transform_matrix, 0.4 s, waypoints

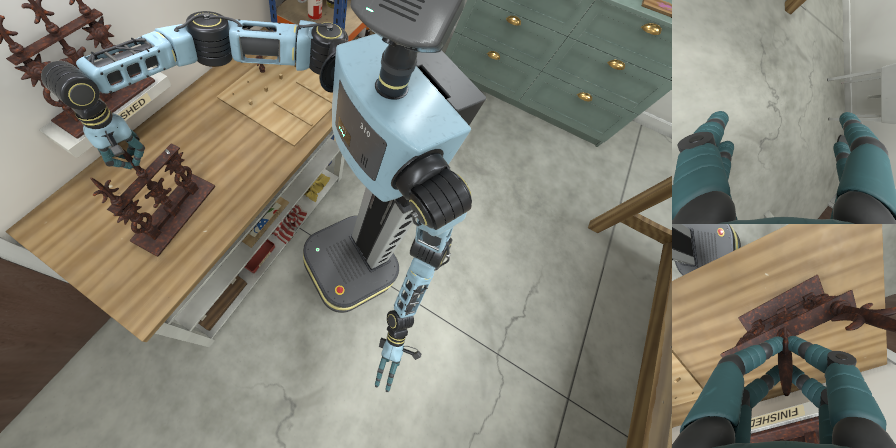R 612 -263 1141, 2 0 -100, 99 14 2, 0, tips 18 -6 130, 19 9 130, -19 9 130, -19 -7 130. L 196 517 617, 41 59 -70, 69 30 66, 112, tips 19 66 131, 19 -66 131, -19 -66 131, -19 66 131. Base. Camera 431 394 1827, -26 -34 -90, -88 48 7
right matrix: -0.140 0.990 0.018 0.612 0.990 0.140 -0.001 -0.263 -0.003 0.017 -1.000 1.141; gripper: 0.000; thumb: 0.018 -0.006 0.130; index: 0.019 0.009 0.130; middle: -0.019 0.009 0.130; ring: -0.019 -0.007 0.130
left matrix: -0.598 0.689 0.409 0.196 0.751 0.304 0.586 0.517 0.280 0.658 -0.699 0.617; gripper: 0.112; thumb: 0.019 0.066 0.131; index: 0.019 -0.066 0.131; middle: -0.019 -0.066 0.131; ring: -0.019 0.066 0.131
base: 0.000 0.000 0.000

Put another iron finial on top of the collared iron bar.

right matrix: -0.139 0.974 0.180 0.609 0.990 0.136 0.026 -0.263 0.000 0.182 -0.983 1.139; gripper: 0.009; thumb: 0.018 -0.012 0.130; index: 0.019 0.015 0.131; middle: -0.019 0.014 0.131; ring: -0.019 -0.013 0.130
left matrix: -0.598 0.689 0.409 0.196 0.751 0.304 0.586 0.517 0.280 0.658 -0.700 0.618
